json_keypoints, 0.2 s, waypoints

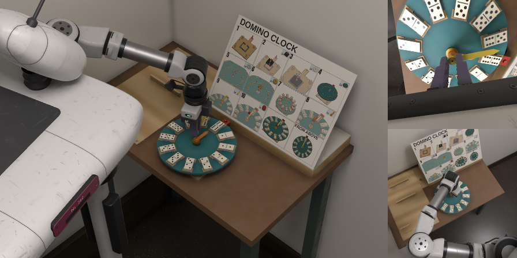R 651 -84 86, 0 0 -100, 99 14 0, 15. Base. Camera -527 -735 1422, 62 35 -70, 47 -88 -2
{"arm": {"points": [651.1, -84.7, 205.8, 633.6, -86.6, 85.8, 668.2, -81.7, 85.7]}, "base": [0.0, 0.0, 0.000]}

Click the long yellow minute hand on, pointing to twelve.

{"arm": {"points": [650.1, -87.4, 201.3, 639.9, -88.6, 81.3, 659.7, -85.8, 81.2]}, "base": [-0.2, -0.1, 0.000]}
